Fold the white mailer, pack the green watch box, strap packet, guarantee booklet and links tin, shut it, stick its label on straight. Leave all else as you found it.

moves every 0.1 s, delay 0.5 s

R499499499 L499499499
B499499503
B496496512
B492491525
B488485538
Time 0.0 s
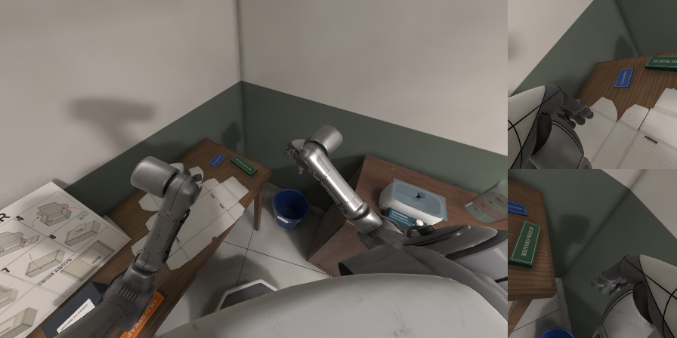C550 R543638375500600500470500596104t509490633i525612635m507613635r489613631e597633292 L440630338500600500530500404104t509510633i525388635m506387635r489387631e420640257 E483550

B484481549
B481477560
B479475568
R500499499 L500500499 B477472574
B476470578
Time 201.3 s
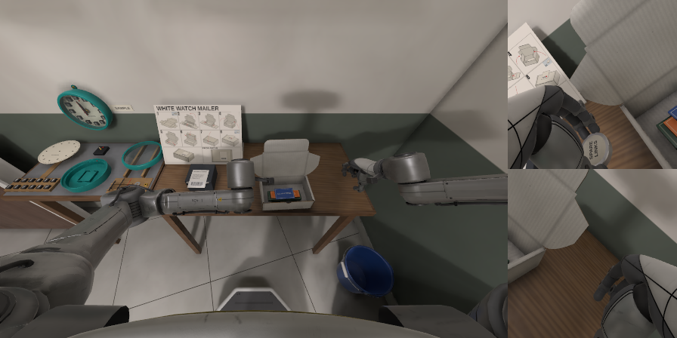C549 R598641356500600500478500598035t514515625i516586627m507547580r489544571e647537276 L501643353499600500505500400041t514476634i525420635m507418635r489423631e420612312 E500549

L524508503t499490498
L511505502t499490498
L503501501t499490498
Lt499490498
L499499499t499490498
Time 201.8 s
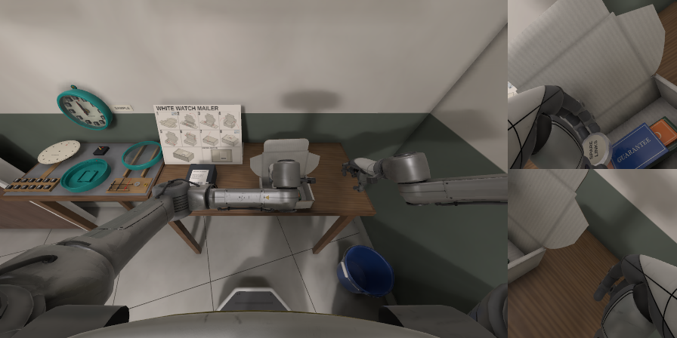C549 R598641356500600500478500598035t514515625i516586627m507547580r489544571e647537276 L531648356499600500505500400041t514476634i526420635m507418635r489423631e447611316 E500549

Lt499490498
L500506499t499490498
L500518498t499490498
L500524497t499490498
L500522498t499490498m499504499
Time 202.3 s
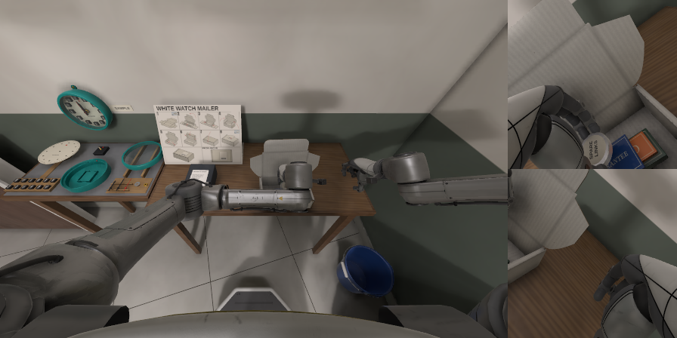C549 R598641356500600500478500598035t514515625i516586627m507547580r489544571e647537276 L536650357500600500505500400041t514476634i526420635m507418635r489423631e450611315 E500549

L499513499t499495500i499503500m500502500
L499505499t500499500i500500501m501500500
Lt500501500i500499500m501499500r500499500
Lm500499500
Lt500501500i500499500m500499500r500498500
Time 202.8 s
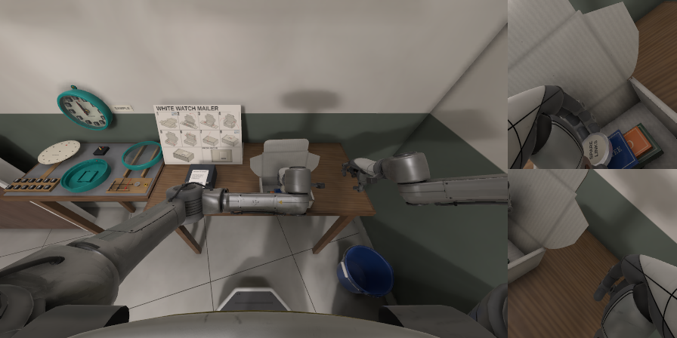C549 R598641356500600500478500598035t514515625i516586627m507547580r489544571e647537276 L536657356500600500505500400041t514476634i526420635m507418635r489423631e450614313 E500549

Li500499500m500499500r500498500
Lt500502500i500497500m500497500r500497500
Lt500503500m500497500r500497500
Lt499505500r500495500
Lm499500500r500494500
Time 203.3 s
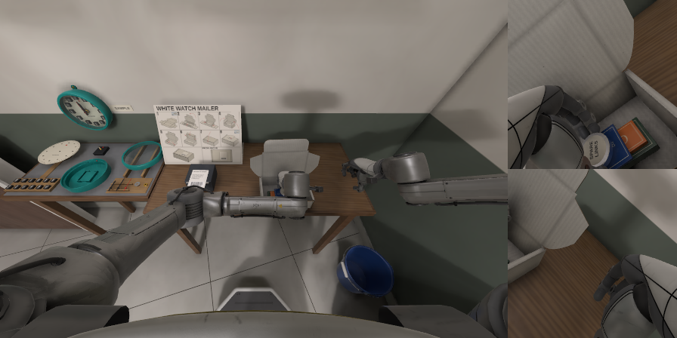C549 R598641356500600500478500598035t514515625i516586627m507547580r489544571e647537276 L536660357500600500505500400044t514477634i526418635m507416635r489423631e450615312 E500549

Li499499500m499501500r500496500
Lt500502500
L499496499t499503500i499497500m500499500r500497500
L498491498e500495505
L495484498i500498500
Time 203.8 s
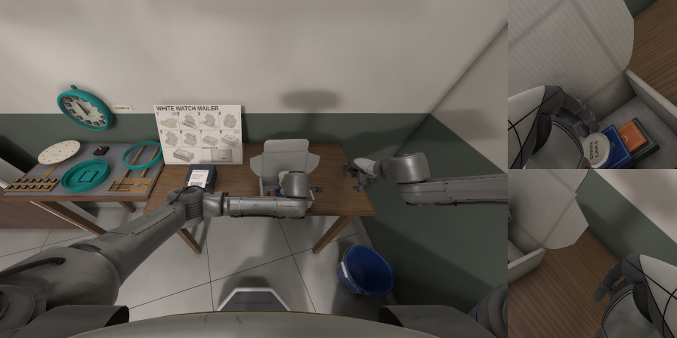C549 R598641356500600500478500598035t514515625i516586627m507547580r489544571e647537276 L536660357500600500505500400050t513480634i526415635m507413635r488418631e450615312 E500549

L489477497
L480474496500501500500
L469474495500502500500
L457479494500503500500e459495503
L447484493500504500500e448495500
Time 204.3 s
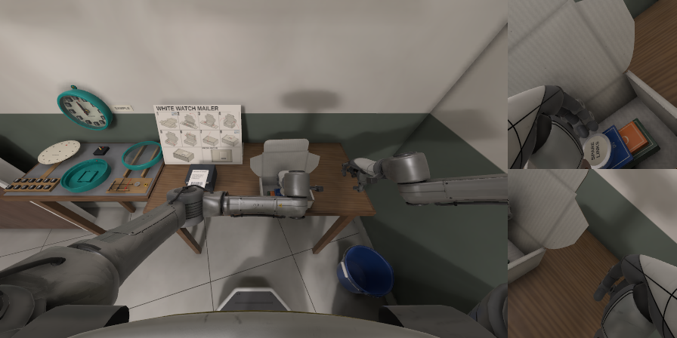C549 R598641356500600500478500598035t514515625i516586627m507547580r489544571e647537276 L536658356500600500505500400056t513485634i525413635m506413635r488412631e450614313 E500549

L441490492500505500500e441496494
L438493492499505501500e438496489
L437494492499505501500e437493485
L437495492499505500500e436489481
L440496493500505500500e439486478
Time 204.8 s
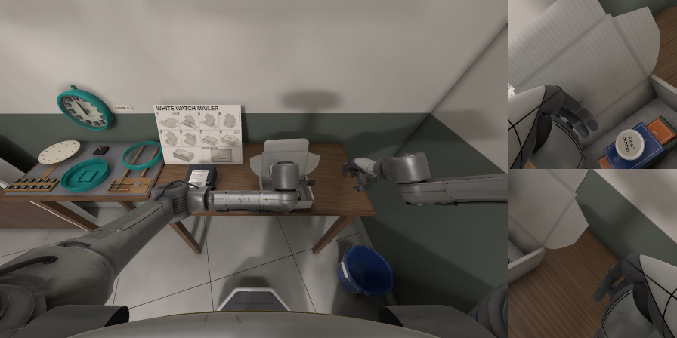C549 R598641356500600500478500598035t514515625i516586627m507547580r489544571e647537276 L521646354501600501502501400057t513486634i525412635m506413635r488412631e431611315 E500549

L446496494500505501500e446485478
L458496494e459486482
L472497496499502500500
L485498498
hold
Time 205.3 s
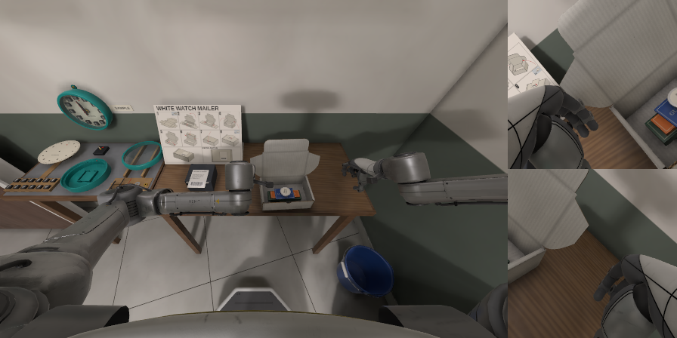C549 R598641356500600500478500598035t514515625i516586627m507547580r489544571e647537276 L490642351501600501493501400057t513486634i525412635m506413635r488412631e398607306 E500549

L498499499
hold
hold
hold
hold
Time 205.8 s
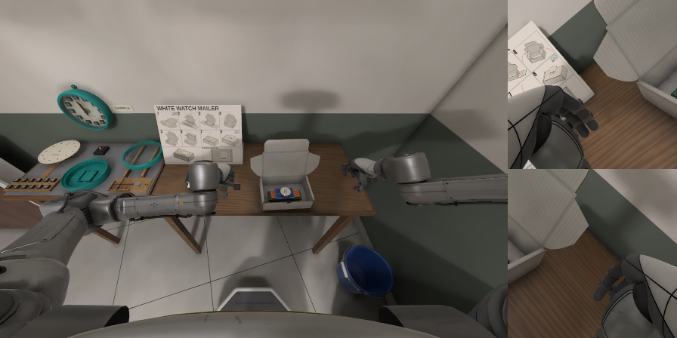C549 R598641356500600500478500598035t514515625i516586627m507547580r489544571e648537276 L475641349501600500488500401057t513486634i525412635m506413635r488412631e386603300 E500549

Rt499498502i500504503m500500504r500499501
Rt498491507i502512508m499501521r500498514
Rt496482509i504517509m498523545r499508540
Rt496480506i505521505m499558549r497548558
Rt497484501i506513501m501557533r498567545
Ri505507499m502540510r501560520
Rm501519500r502528501
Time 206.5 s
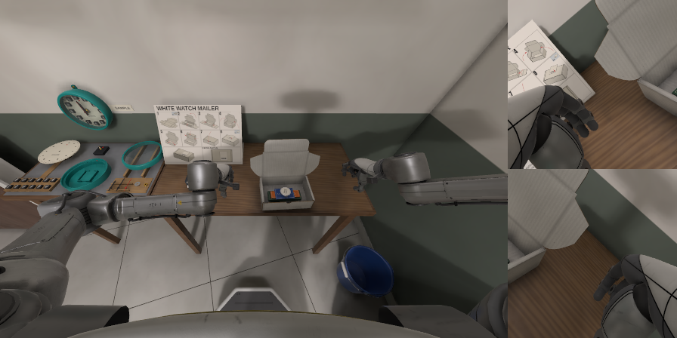C549 R598641356500600500478500598040t513512628i516591630m507546586r489542574e648537276 L474641349500600500488500401057t513486634i525412635m506413635r488412631e385603300 E500549

Rr501511498
R499499499500500501500t500502500i501501499m500503500r500502499 L499499500500500498500t500498500i500502500m500502500r500502500
R498498502499500505500 L502497508500499487500t500496500m500501500
R496496505499501510500t500503500m500498500r500498500 L504495517499498475500t501492500i500504500m500502500r500505500
R495496507499502512500t500503500i500501498m500497500r500497500 L505494522499497469500t500498500i500502500m500503500r500502500
